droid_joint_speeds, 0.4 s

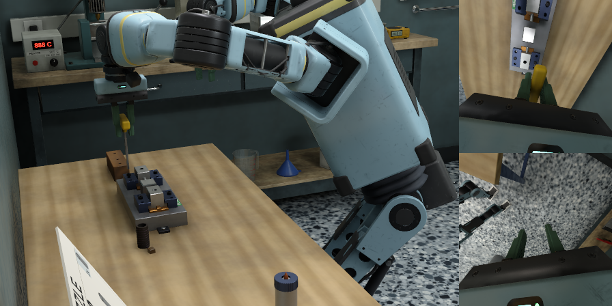R joints 136 55 -101 117 -77 90 -5, 442 -257 165, 0 -1 -100, 91 -42 0, 39. L joints 150 57 -121 106 -73 84 162, 481 328 167, 0 0 -100, 87 49 0, 18. Torso joints 415. Base. Camera -73 1671 587, 21 -92 -32, -98 -21 -4

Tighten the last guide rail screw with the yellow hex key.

[0.00, 0.00, 0.00, 0.00, 0.00, 0.00, 0.00, 0.65, -0.01, 0.01, -0.01, 0.00, -0.01, -0.01, 0.04, 0.88, 0.000, 0.000, 0.000, 0.000]
